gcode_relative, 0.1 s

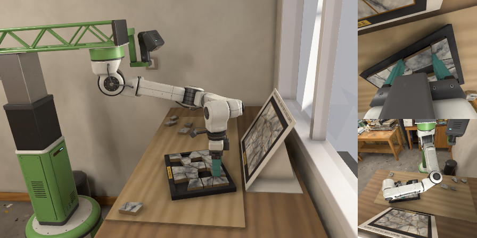R 786 -216 55, 0 0 -100, -5 -100 0, 74. Base. Camera 809 -1149 605, -16 92 -35, 99 14 -7

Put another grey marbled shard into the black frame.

G91 G1 X0.3 Y0.0 Z-0.6 A0.0 B0.0 C0.0 S64.1
